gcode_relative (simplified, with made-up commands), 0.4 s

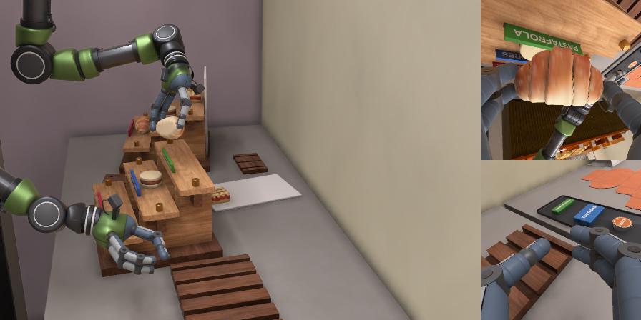R 461 -256 142, 87 -43 -26, -45 -90 0, 21, tips 0 -20 145, 12 18 147, -12 19 147. L 384 131 281, -6 -53 -84, 74 -59 32, 84, tips 0 51 145, 12 -50 146, -12 -51 146. Base. Camera 800 -1240 753, -16 92 -37, 99 17 0

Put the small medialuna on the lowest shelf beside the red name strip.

T1 G91 G1 X-0.2 Y-0.4 Z0.0 A0.0 B0.0 C0.0 S20.3
T2 G91 G1 X-15.2 Y-60.4 Z-12.9 A1.8 B-15.9 C1.2 S68.9
T2 M100 (thumb) 0.0 -1.6 -0.1
